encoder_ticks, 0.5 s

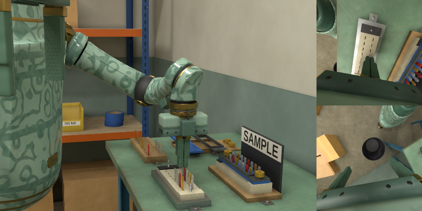R joints 19 136 -15 106 162 -94 29, 341 -482 337, 0 0 -100, 0 100 0, 110. L joints 64 19 -63 100 112 -138 53, 455 71 66, 0 0 -100, 92 39 0, 0. Torso joints 322. Base. Camera 528 -878 384, -14 97 -18, 99 14 1
2260,3595,1873,3256,3892,975,2378,110,2772,2265,1332,3181,3318,483,2653,0,322,0,0,2048

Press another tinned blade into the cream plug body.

2260,3595,1873,3256,3892,975,2378,110,2751,2263,1339,3174,3287,493,2632,0,322,0,0,2048
